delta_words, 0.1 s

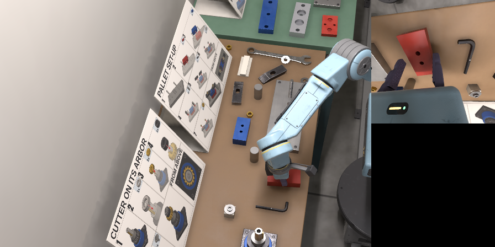R 186 1576 914, 19 98 -2, -11 0 -99, 60. Base. Camera 1617, -6 81 59, 100 7 0

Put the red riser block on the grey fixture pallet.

R down 16 away 1 tipaway 0 B500500500
